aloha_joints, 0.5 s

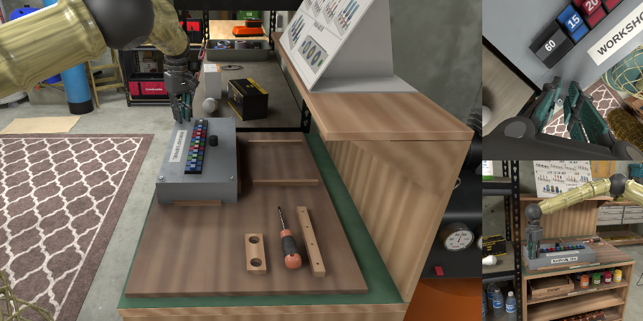R joints 110 0 63 77 -63 -70 -30, 773 216 98, 0 0 -100, -99 -12 0, 16. Torso joints 644. Camera 471 -844 558, 38 77 -50, 90 -44 1
[1.923, 0.004, 1.098, 1.343, -1.096, -1.230, -0.519, 0.14, 0.644]

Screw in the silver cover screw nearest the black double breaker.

[1.840, 0.009, 1.199, 1.288, -1.198, -1.310, -1.476, 0.14, 0.644]
